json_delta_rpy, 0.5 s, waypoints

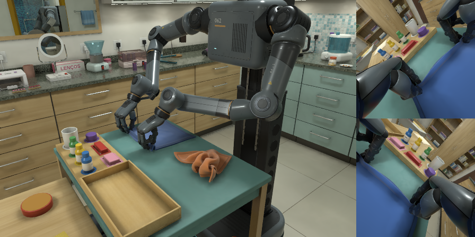R 476 -278 18, 1 0 -100, 100 10 1, 5, tips 16 28 124, 24 49 124, 6 50 125, -13 41 66. L 479 -96 18, -1 -2 -100, -97 26 0, 5, tips 16 -29 124, 24 -51 125, 6 -50 125, -13 -40 67. Base. Camera 969 755 544, -56 -73 -39, -79 61 -2

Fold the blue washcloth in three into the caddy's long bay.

{"right": {"position": {"x": -0.4, "y": -1.1, "z": 14.3}, "grip": 0.00, "thumb": {"thumb_x": 6.0, "thumb_y": 40.6, "thumb_z": -18.3}, "index": {"index_x": -2.1, "index_y": -20.7, "index_z": -10.3}, "middle": {"middle_x": 0.0, "middle_y": -18.4, "middle_z": -11.6}, "ring": {"ring_x": 0.0, "ring_y": 0.0, "ring_z": -5.0}}, "left": {"position": {"x": 0.5, "y": 1.9, "z": 13.3}, "rotation": {"roll": 0.2, "pitch": 0.0, "yaw": 0.1}, "grip": 0.00, "thumb": {"thumb_x": 6.0, "thumb_y": -42.2, "thumb_z": -20.2}, "index": {"index_x": -2.0, "index_y": 22.5, "index_z": -11.1}, "middle": {"middle_x": 0.0, "middle_y": 17.5, "middle_z": -12.3}, "ring": {"ring_x": 0.0, "ring_y": 0.0, "ring_z": -5.0}}}
